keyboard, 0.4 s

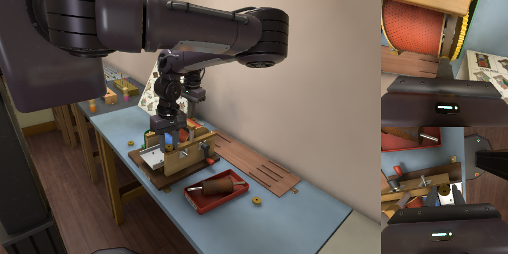R -58 446 646, 0 100 0, -85 0 -53, 36. L 18 433 873, 0 100 0, -70 0 72, 0. Base. Camera 1444, 2 49 87, 100 -4 0

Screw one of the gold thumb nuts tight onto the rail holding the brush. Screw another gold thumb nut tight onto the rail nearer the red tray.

R> q45 L> w1 e48
